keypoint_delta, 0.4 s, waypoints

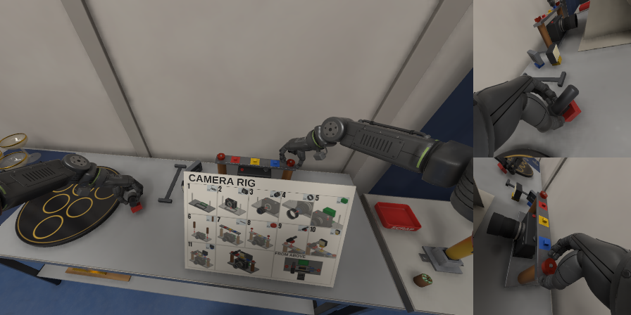R 191 481 470, 0 100 0, -78 1 62, 40, tips 13 13 105, 20 66 105, 5 66 106, -8 34 56, -18 33 50. L -373 584 388, 14 96 -22, -80 -2 -59, 27, tips 13 -17 104, 20 -53 105, 6 -60 105, -8 -34 55, -18 -33 50. Base. Camera 1429, 0 70 72, 100 0 0

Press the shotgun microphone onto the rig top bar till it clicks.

R501500500502500497495500503t500500500i501500500m500500500r500500500l500500500 L500500500504499503497499498t500500500i499507500m500500500r500500500l500500499 B500500500
